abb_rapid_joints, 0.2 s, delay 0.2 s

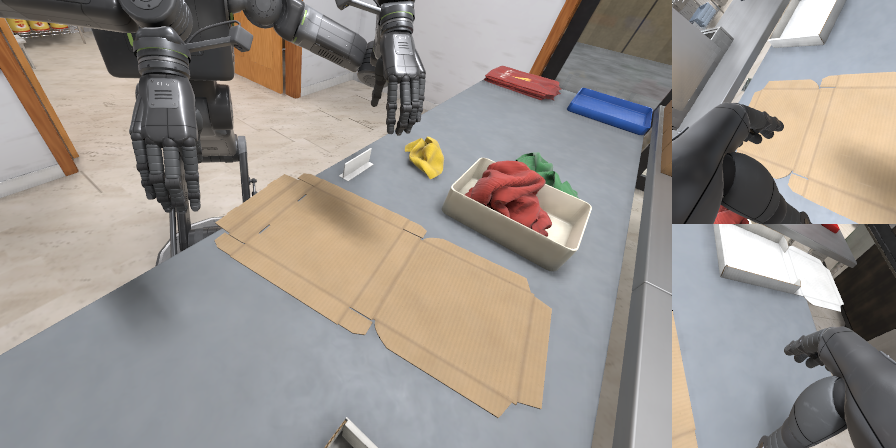R joints 102 3 -93 85 -116 83 -96, 516 92 230, 0 -1 -100, 100 0 0, 96, tips 15 -12 123, 21 106 124, 4 106 125, -13 107 122, -28 104 102. L joints 12 67 26 121 71 -98 19, 374 440 264, 0 0 -100, -100 0 0, 96, tips 15 12 123, 21 -106 124, 4 -106 125, -13 -107 122, -28 -104 102. Torso joints 293. Base. Camera 930 187 526, -68 23 -69, 22 97 11
T_ROB_R: MoveAbsJ [102.5,3.5,-93.2,84.6,-116.3,83.2,-96.5], vmax, fine, tool0;
T_ROB_R: g_MoveTo 96.0;
T_ROB_R: Set_thumb [14.9,-12.0,123.1];
T_ROB_R: Set_index [21.1,105.6,124.2];
T_ROB_R: Set_middle [3.9,106.3,125.3];
T_ROB_R: Set_ring [-12.6,106.7,121.6];
T_ROB_R: Set_little [-28.2,104.4,102.2];
T_ROB_L: MoveAbsJ [12.1,67.0,26.4,120.5,70.9,-97.8,18.7], vmax, fine, tool0;
T_ROB_L: g_MoveTo 96.0;
T_ROB_L: Set_thumb [15.0,12.0,123.1];
T_ROB_L: Set_index [21.1,-105.6,124.2];
T_ROB_L: Set_middle [4.0,-106.2,125.3];
T_ROB_L: Set_ring [-12.6,-106.9,121.5];
T_ROB_L: Set_little [-28.2,-104.4,102.2];
Set_torso [293.2];
Set_base [0.0,0.0,0.0];

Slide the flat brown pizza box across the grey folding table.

T_ROB_R: MoveAbsJ [102.5,3.6,-93.2,84.7,-116.3,83.2,-96.5], vmax, fine, tool0;
T_ROB_L: MoveAbsJ [12.2,67.1,26.2,120.7,70.9,-97.8,18.9], vmax, fine, tool0;
Set_base [-9.9,15.4,-1.9];
